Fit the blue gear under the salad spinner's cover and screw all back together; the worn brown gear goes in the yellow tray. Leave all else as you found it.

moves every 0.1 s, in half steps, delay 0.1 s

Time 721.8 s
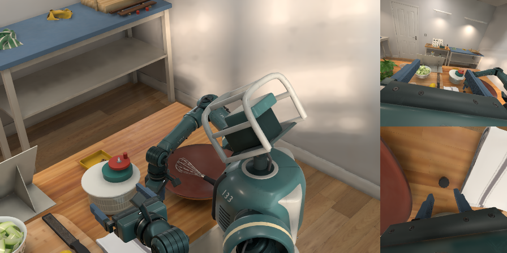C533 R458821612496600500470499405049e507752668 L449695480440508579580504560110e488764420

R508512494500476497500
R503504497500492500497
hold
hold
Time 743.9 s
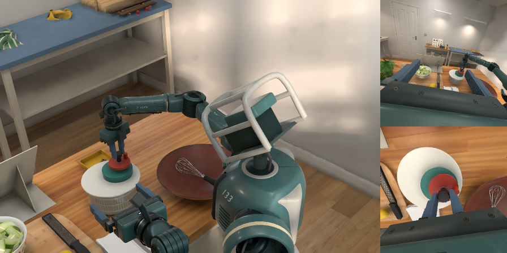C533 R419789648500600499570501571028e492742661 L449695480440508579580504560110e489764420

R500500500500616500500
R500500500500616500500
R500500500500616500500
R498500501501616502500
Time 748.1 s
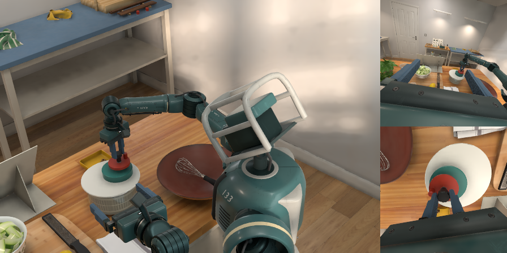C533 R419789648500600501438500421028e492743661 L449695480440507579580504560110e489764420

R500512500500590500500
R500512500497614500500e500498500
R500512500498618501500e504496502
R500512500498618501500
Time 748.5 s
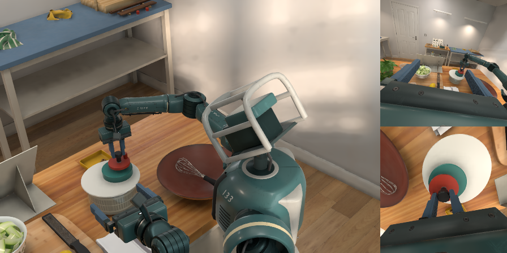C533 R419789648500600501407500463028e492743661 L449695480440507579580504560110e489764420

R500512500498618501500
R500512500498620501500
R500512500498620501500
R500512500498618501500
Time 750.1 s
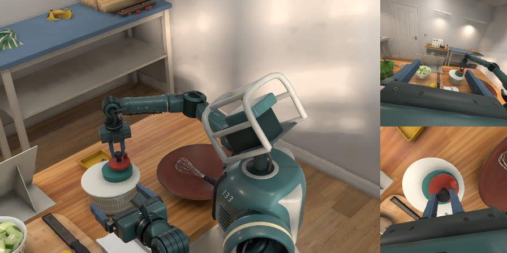C533 R419789648500600500596500526028e493743661 L449695480440507579580504560110e489764420

R500512500500542500500e504498502
R500512500500542500500e504500502
R500512500497538500500
R500512500497526500500
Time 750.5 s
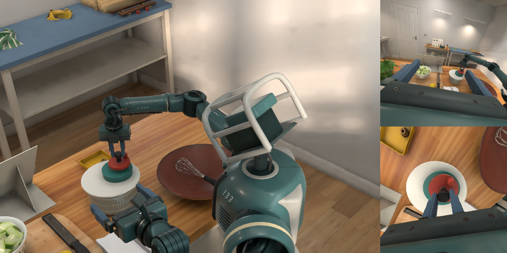C533 R419789648499600500600501497028e493742661 L449695480440507579580504560110e489764420

hold
hold
R500506500500504500514
R500500500500504500518
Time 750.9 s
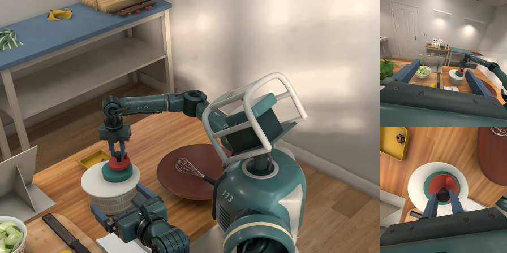C533 R419789648499600500599501487028e493742661 L449695480440507579580504560110e489764420

hold
hold
hold
R500496500
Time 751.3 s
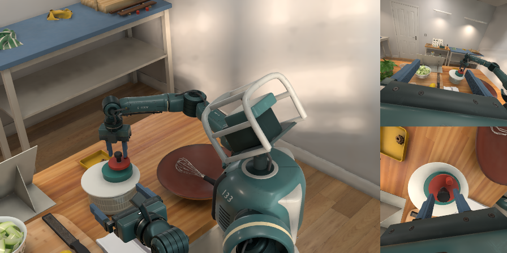C533 R419789648499600500599501486046e493742661 L449695480440507579580504560110e489764420

R500480500
R500460503500500500504
R504440517504500505500
R507428541508500509509
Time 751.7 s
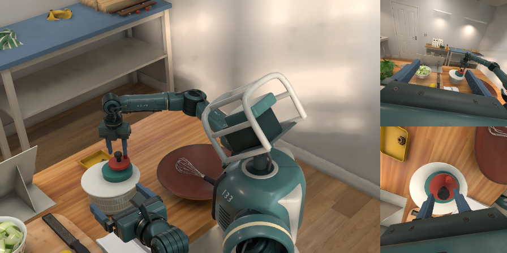C533 R419785648499600500599501486050e493741661 L449695480440508579580504560110e489764420

R515438573514500517500
R518456599520500525508
R520470607521500526500
R519472600519500526503
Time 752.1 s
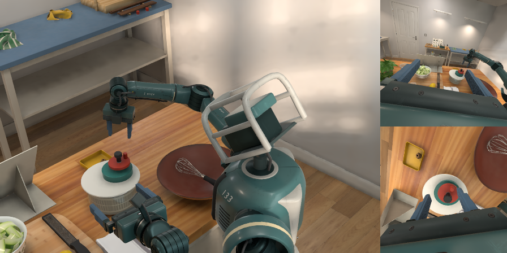C533 R422773662488599509598514487066e500738665 L449695480440507579580504560110e489764420

R515478576514500520500
R510484551511500514500
R503492526
hold
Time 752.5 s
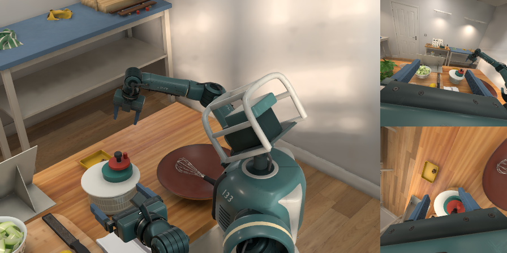C533 R425768678473594519595529489069e511740670 L449695480440507579580504560110e489764420

hold
hold
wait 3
R499502498
hold
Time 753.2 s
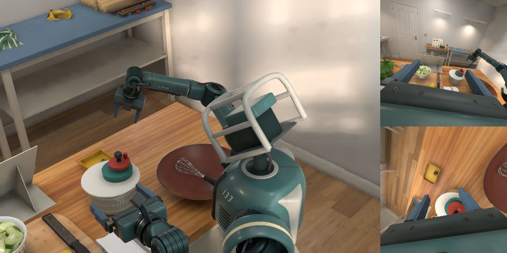C533 R425768679472594520595530489069e511740670 L449695480440507579580504560110e489764420

R500502500
hold
hold
hold
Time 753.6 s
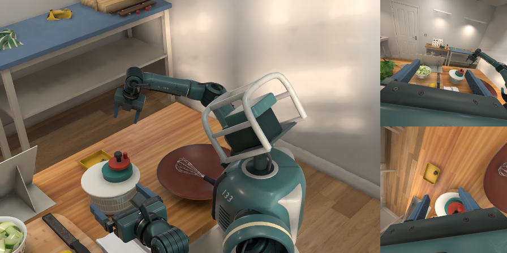C533 R425768679473594520595530489069e511740670 L449695480440508579580504560110e489764420

hold
hold
hold
hold
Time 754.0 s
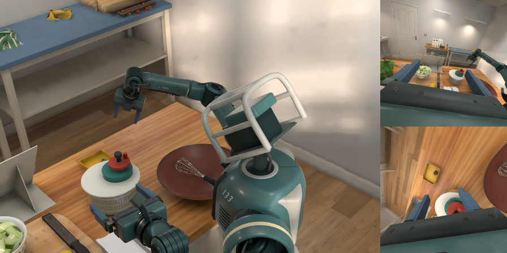C533 R425768679473594520595530489069e511740670 L449695480440508579580504560110e489764420

done
